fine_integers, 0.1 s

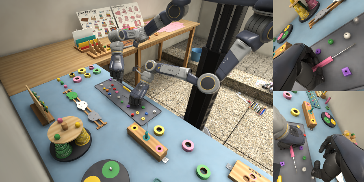R 474 -242 942, 2 2 -100, 63 78 3, 13, tips 17 28 106, 17 67 108, 6 43 74, -10 40 66, -21 40 59. L 443 -157 802, 4 0 -100, -99 -12 -4, 3, tips 17 -33 107, 18 -59 109, 7 -43 74, -10 -40 66, -21 -39 60. Base. Camera 907 356 1444, -53 -58 -62, -74 67 0
47353,-24243,94202,10385,29546,467,1275,1697,2755,10607,1742,6716,10751,621,4344,7387,-988,4013,6580,-2114,3955,5932,44340,-15697,80231,-23315,20633,-431,265,1748,-3333,10697,1817,-5853,10894,655,-4342,7426,-996,-4004,6641,-2139,-3902,5981,0,0,0

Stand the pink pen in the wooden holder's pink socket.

47356,-24244,94197,10385,29545,467,1278,1693,2764,10604,1741,6695,10791,621,4376,7329,-992,4004,6573,-2088,3959,5943,44296,-15741,80356,-23317,20638,-422,0,1848,-3533,10497,1841,-5555,10581,655,-4342,7126,-996,-4003,6341,-2039,-3902,5680,3,-11,0
